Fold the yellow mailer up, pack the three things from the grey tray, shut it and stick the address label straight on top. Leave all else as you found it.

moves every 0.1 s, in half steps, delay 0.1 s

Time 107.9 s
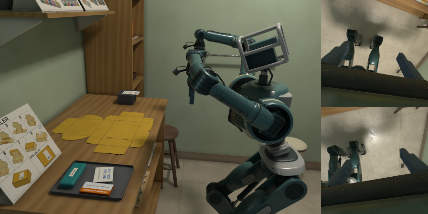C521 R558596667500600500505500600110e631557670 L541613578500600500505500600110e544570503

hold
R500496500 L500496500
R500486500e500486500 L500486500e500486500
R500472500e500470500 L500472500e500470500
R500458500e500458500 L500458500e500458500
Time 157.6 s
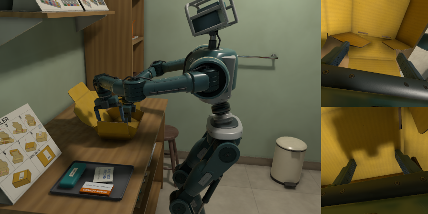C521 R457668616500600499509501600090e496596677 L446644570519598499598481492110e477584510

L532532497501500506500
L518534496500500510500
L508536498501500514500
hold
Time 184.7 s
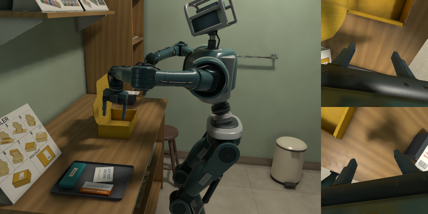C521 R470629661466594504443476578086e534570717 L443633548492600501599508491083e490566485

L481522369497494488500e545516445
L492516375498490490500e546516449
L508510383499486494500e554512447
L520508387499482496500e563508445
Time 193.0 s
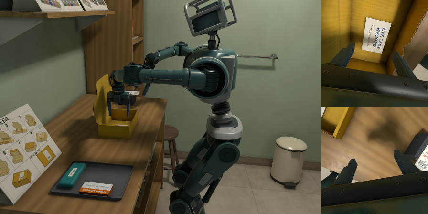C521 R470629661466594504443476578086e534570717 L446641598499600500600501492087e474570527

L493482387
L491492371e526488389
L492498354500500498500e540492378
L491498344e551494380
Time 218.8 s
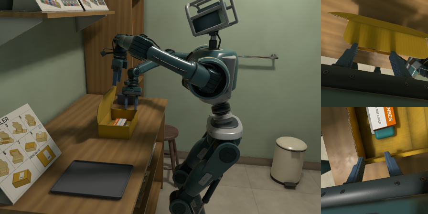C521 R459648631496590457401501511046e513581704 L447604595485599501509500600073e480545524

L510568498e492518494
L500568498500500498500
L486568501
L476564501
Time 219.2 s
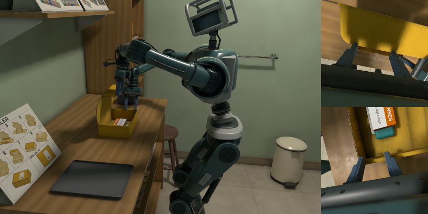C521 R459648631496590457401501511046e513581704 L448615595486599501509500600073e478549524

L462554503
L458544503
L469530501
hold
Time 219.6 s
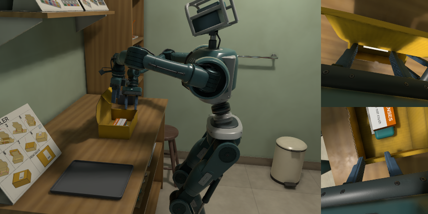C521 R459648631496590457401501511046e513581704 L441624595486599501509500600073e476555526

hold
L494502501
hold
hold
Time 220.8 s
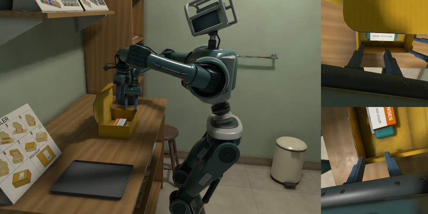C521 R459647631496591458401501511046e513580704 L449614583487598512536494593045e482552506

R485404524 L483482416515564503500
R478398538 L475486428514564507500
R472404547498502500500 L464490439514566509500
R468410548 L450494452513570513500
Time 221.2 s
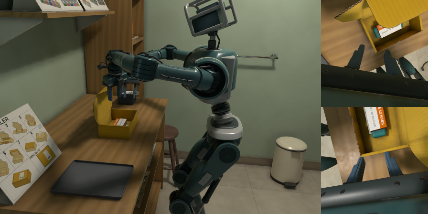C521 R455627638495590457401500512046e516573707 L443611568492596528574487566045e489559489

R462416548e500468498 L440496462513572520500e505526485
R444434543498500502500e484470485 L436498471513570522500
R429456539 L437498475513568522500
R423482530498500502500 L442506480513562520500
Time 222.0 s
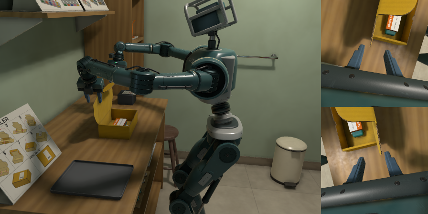C521 R433618648492589455401497512046e507571698 L423617562501589546600503491045e485571492

R492554475 L498554527e491514514
R496532482 L500534516
L501514506
R500500500
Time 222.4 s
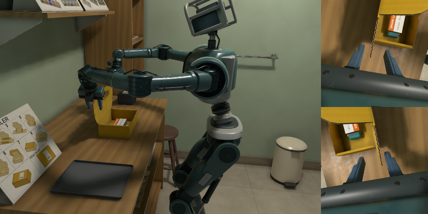C521 R432624645492589456401497512046e506574697 L423623565501589546600504491045e483573494

hold
R500502500500500500460 L500500498500500500460
R500502500500500500460 L500500500500500500460
R500500500500500500460 L500500500500500500460
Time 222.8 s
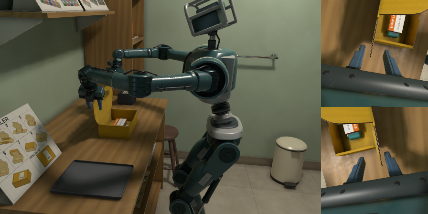C521 R432624645491589456401496512031e506574697 L423623564501589546600504491029e483573494

R500500500500500500464 L500500500500500500467
hold
hold
hold
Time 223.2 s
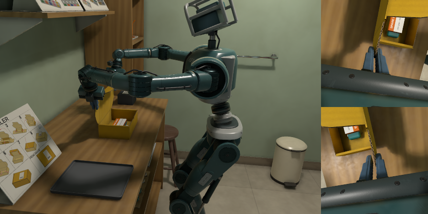C521 R432624645491589456401496512003e506574697 L423623564501589546600504491003e483573494

hold
R502500500500502500500 L500502500500496498500
R505498497500520498500 L505500505499478496500
R509498496499542496500e521486522 L512500508498456492500
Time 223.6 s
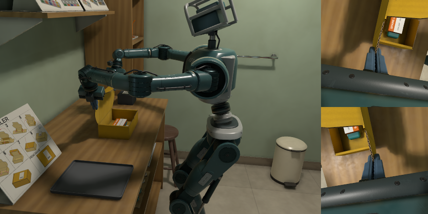C521 R432624645490589456402498517002e506573698 L423623565499589546600503497002e484572493

R514496491499562496500e529478528 L522500514498438492500
R517494486499574496500e529474526 L526500517498428492500
R520494479498578498500e525472521 L532500522498422492500
R521494475500580502500 L532502524499422494500
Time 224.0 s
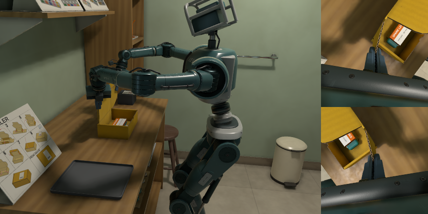C521 R436624643472590467427502568002e512569703 L428623567477589539585500552002e488568487

R520496469501580504500 L530502526499422496500
R517496467499578504500 L527502527499422496500
R512496464499578504500 L523502530497420497500
R509496465499576506500e464472459 L522504532499422496500e470472560
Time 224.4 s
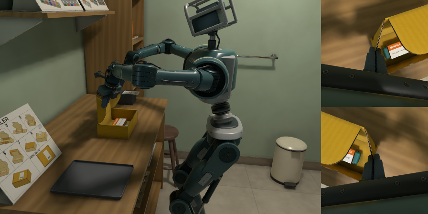C521 R440624638460590486469501595002e511563701 L433623572461589522549500587002e486562492

R511500467499570515500 L523506530501430504500
R518506469499560525500 L528512524504440516500
R529516475499542539500 L536522514505456530500
R537524483501522551500 L543532507506474544500
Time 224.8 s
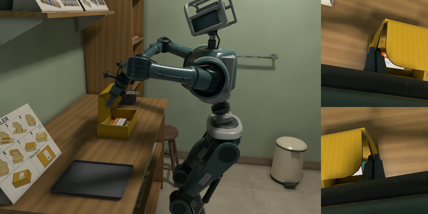C521 R445626632442581508515500599002e504562694 L439625577440580504505499600002e481560502

R542534488503508559500e488542494 L547542500506490554500
R543540490504502563500e483560489 L547548498505496558500
R539546489504498565500e474578475 L540554497503500561500e475568551
R533548491504498565500 L534556496503500561500
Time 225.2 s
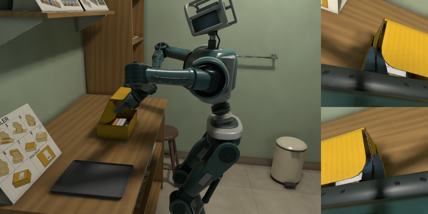C521 R453636631413547513517503599002e501574691 L448635576412546505504496600002e477571508

R526546490503498559500e486610466 L528554498505500556500e489608552
R523542491501498551500e503612477 L523550501503500549500e502616534
R515526493501498533500e508574488 L513532501501500531500e507576521
R507508494501496514500 L507514503e504532509
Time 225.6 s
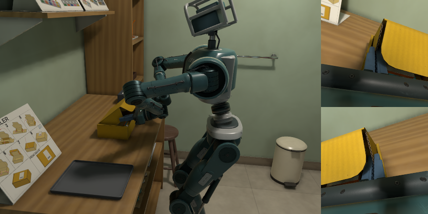C521 R457643630403520515516506599002e500594686 L452642576402519506505493600002e477590516

hold
hold
L498504502498500498540
L498504502498500498540
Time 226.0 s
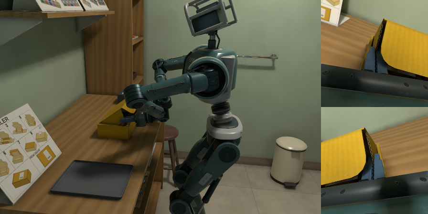C521 R457643630403520514516506599002e501595686 L452642576402519506505493600004e477591516

L498502500498500498540
L498500500498500500540
L500500500498500500540
L500500500498500500540
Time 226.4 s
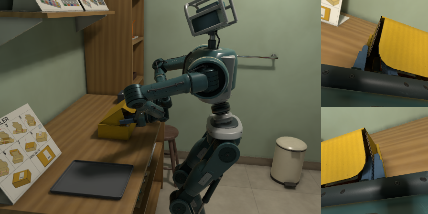C521 R457643630403520513514505599002e501594686 L452643576402519506505494600039e477591516

L500500500500500500540
L500500500500500500540
L500500498500500500540
L500500498500500500540
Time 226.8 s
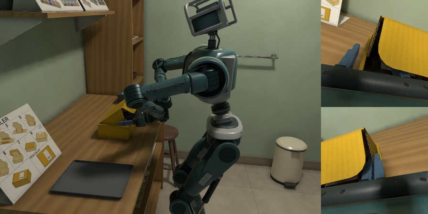C521 R457643630403520513514505599002e501594686 L452643576402519506505494600075e477591516

L500500500500500500535
hold
hold
hold
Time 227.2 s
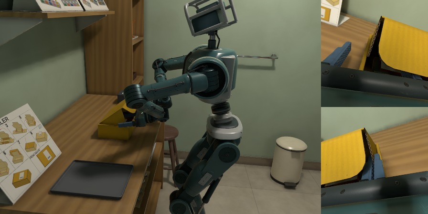C521 R457643630403520513514505599002e501594686 L452643576402519506505494600110e477591516

L504500499
L526494498500502500500e508520488
L550488493500504498500e516536472
L549486479498504490500e520526452
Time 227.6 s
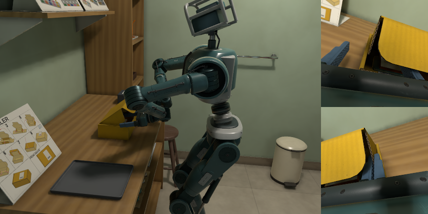C521 R457643630403520513514505599002e501594686 L457641575402520507506494600110e478595513

L533486464495504479500e523500429
L510486442493504459500e535462390
L491486424489506443500e550418366
L481484418489508435500
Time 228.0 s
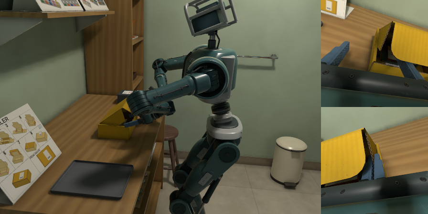C521 R457643630403520513515505599002e501594686 L459638562414551508509499600110e485588493

R500500498 L475480428491506432500
L455476457498506437500
L431470487503506442500
L415466505506504443500e492462512
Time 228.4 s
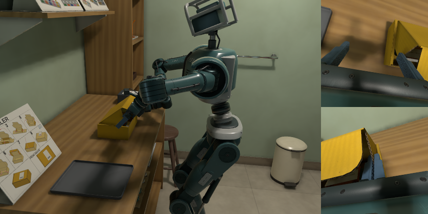C521 R457643629403519513514505599002e500594686 L448633554445583510513496599110e497570477

L409464514507504441500e469488536
L421474530510506442500e451506556
L437490555514508446500e440510577
L459512583516508453500
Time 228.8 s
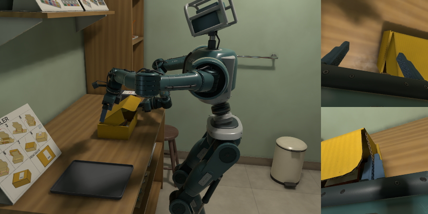C521 R457643630403520513514505599002e500594686 L434628560478596518513485598110e488569488

L482532611520506461500
L497550615520504471500
L504560600516502480500
L506564570510500488500
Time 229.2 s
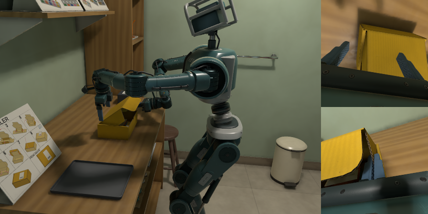C521 R457643630403520513514505599002e500594686 L432637582501595531511469595110e478578506

L503558542505500495500e490528537
L502542518
L501522506
hold
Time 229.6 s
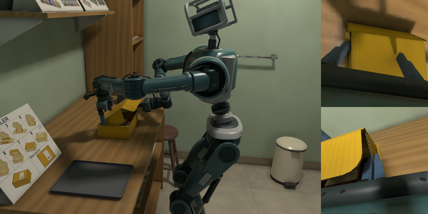C521 R457643630403521514515505599002e500594686 L432644588503595532510468594110e476581512

hold
hold
R498498498499498504532 L500518502502500500500
R503496497
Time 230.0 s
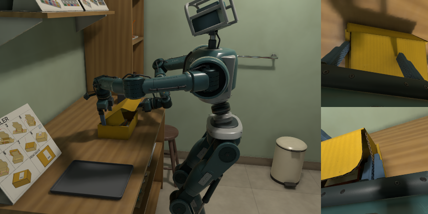C521 R457643630403520513515505599010e500594686 L432644588503595530510470595110e476581513

R527496494498500502500e506520501
R550494493500502498500 L502518500
R553490500500502490500
R541488511499502478500
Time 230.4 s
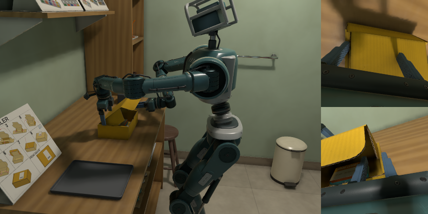C521 R466641629403522514515505599034e502597687 L432644588503595530510470595110e476581513

R520488532501500457500e525448558
R505486548500496438500e545414582
R501478549499494431500e558398585
R506468538495494433500e556402565
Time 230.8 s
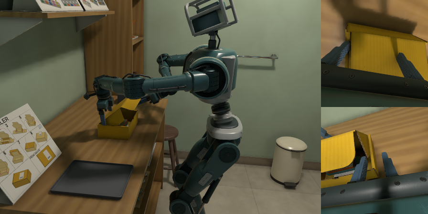C521 R469637638422562511514500599034e510582701 L432644588503595530510470595110e476581512

R512448508495496444500e529414528 Le503510493
R517434476496500456500e494426491
R511444438499500476500e452448451
R501464412e426468416
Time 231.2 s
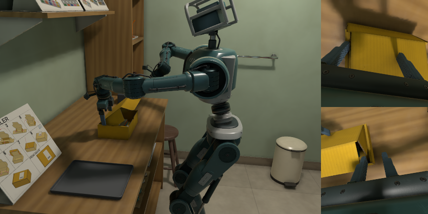C521 R472625632440579507512500599034e510567701 L432644588502595530510470595110e476580513

R492482393501500506500e412488393
R489492386501500514500e416498373
R487496380500500516500e427504367
R488498382500500516500e444504363
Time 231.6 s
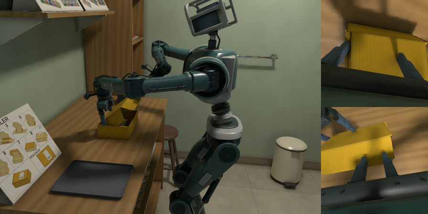C521 R470622609434575508512500599034e493566676 L432644588503595530510470595110e476580513

R487498386502500516500
R488500394502500516500
R487514425501500512500
R487532462
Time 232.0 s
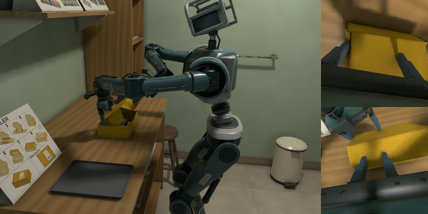C521 R468623588427567510513500599034e487568652 L432644588503595530510470595110e476581513

R481550490
R476558501e498522500
R468550505500498500500
R464538506
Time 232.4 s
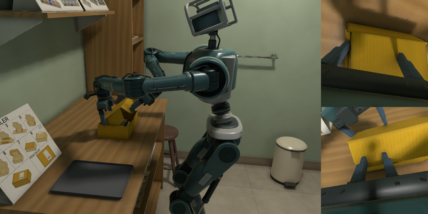C521 R463633587426567510513500599034e486573650 L432644588503595530510470595110e476580513

R462526504
R464518506 L502518502502502498500
R480520502 L502522502494502499500
R498526500 L501528504486500501500
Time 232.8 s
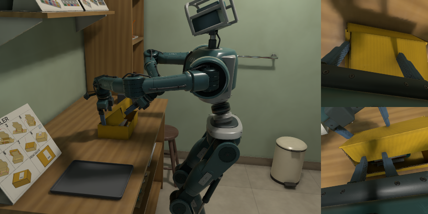C521 R458639587426567509512500599034e487575651 L432645588502596527510473596110e476580514

R512534499 L502532502482500500500
R516536498 L504532501480502501500
R514534499e500516490 L504530499482502502500
R512528499 L504530499482500502500
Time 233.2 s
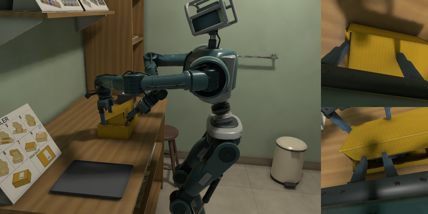C521 R462646587426567510513500599034e487580649 L432646589501599516511484598110e475579519

R508518498 L502528500484500502500
R508506500 L502528500486500501500
R520492514504496499500 L502528500488500501500
R534482533508492498500 L502528500488498501500
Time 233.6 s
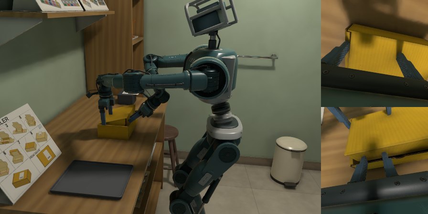C521 R465646587426567510512499599034e487581649 L432647589500600509512491599109e474578524

R534478560514486497500e502466547 L502528500486498501500
R524480581520482496500 L502528498486498501500
R507484605525476492500 L502528498488498501500
R491488623528472489500 L502526498490498500500
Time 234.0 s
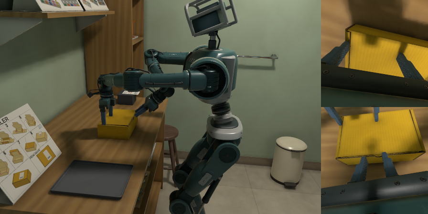C521 R470642607428568508495483599034e488573663 L432649589499600499512501599109e474578529

R483490635530470487500
R483490635530472487500 L501522496
R485490635530472487500e592468635 L500502492493500497500
R487492632530472489500e614510640 L501476487493502497500
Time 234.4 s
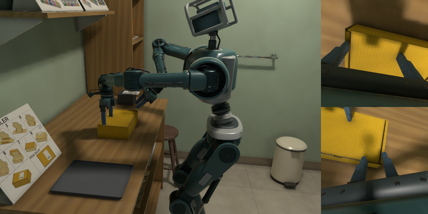C521 R467640631432573507475467591034e503562692 L432649589500600498512502599110e474578529

R491496633534472494500e631540634 L503456475494518499500
R497500634534472498500e644554613 L506444462498536500500
R501502631535470500500e654552590 L512454452500552500500
R501506633538470504500e655544570 L512466446502564500500
